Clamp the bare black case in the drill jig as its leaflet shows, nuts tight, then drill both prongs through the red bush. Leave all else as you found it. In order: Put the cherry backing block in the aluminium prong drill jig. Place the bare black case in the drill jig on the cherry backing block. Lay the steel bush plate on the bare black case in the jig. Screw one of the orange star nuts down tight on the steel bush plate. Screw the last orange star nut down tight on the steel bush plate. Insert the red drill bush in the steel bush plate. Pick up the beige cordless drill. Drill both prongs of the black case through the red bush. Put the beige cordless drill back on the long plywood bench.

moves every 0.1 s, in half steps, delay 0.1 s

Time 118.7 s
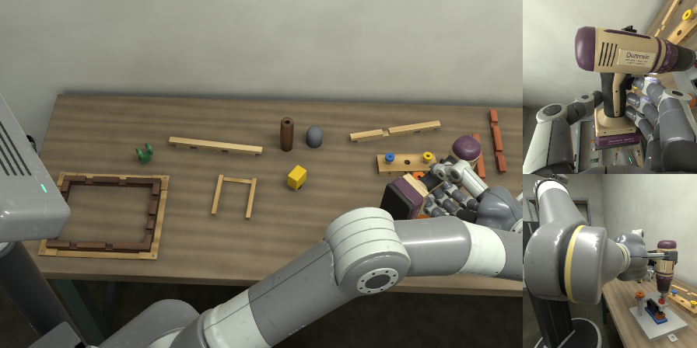C555 R582759424438519576517598489038t500477670i530544682m500538675r470539677e535707357

Rt500517491m500491500
Rt500517491i500483498m500490500
Rt500518491m500489499r500489498
hold
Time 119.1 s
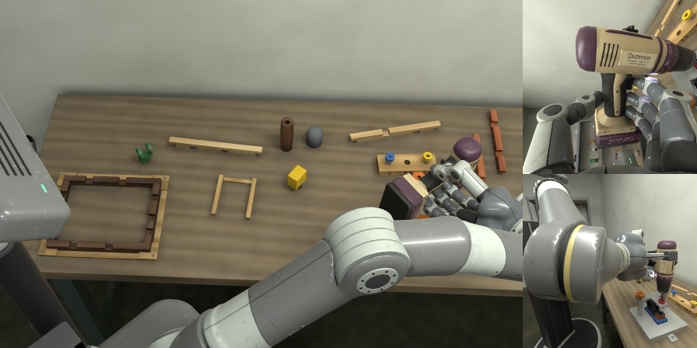C555 R582759424438519576517598489035t500479670i530545682m500537677r470540678e535707357

hold
hold
hold
hold
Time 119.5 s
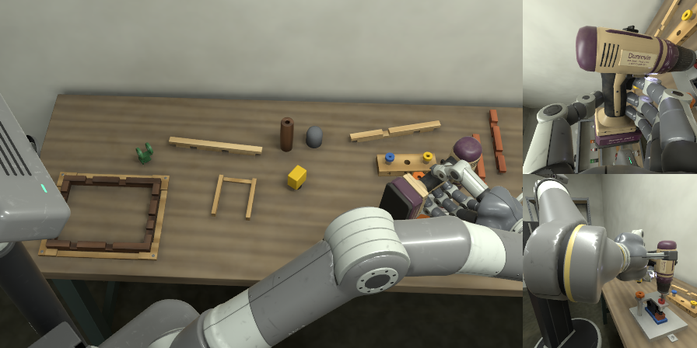C555 R582759424438520576517598489035t500479670i530545682m500537677r470540678e535707357

hold
hold
hold
hold
